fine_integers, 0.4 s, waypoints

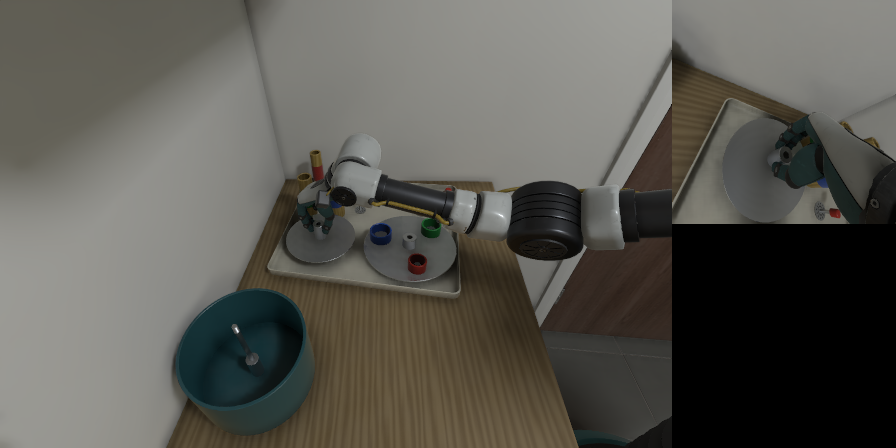R 627 -590 810, 0 0 -100, 82 -58 0, 19, tips 15 29 124, 23 62 125, 6 64 125, -10 41 58, -22 41 52. Base. Camera 595 -15 1325, -1 -75 -67, -99 9 -9
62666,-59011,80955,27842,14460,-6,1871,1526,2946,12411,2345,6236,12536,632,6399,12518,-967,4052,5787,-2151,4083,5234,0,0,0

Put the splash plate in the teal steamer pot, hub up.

63970,-56062,85739,27510,15078,-12,396,1626,4246,12011,2244,5629,12314,632,5699,12218,-1059,4197,5594,-2140,4136,5099,-2,4,0
